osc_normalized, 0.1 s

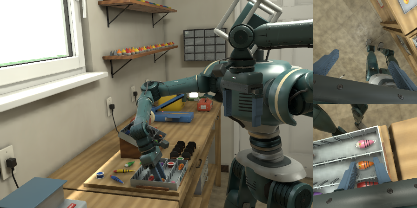R 386 -125 41, -29 23 -93, 63 77 0, 37. L 314 274 375, 0 0 -100, 0 -100 0, 110. Base. Camera 831 946 603, -37 -90 -22, -92 39 -5

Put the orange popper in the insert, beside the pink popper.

[0.000, 0.000, 0.000, 0.000, 0.000, 0.000, 1.00, 0.000, 0.000, 0.000, 0.000, 0.000, 0.000, -1.00, 0.000, 0.000, 0.000]
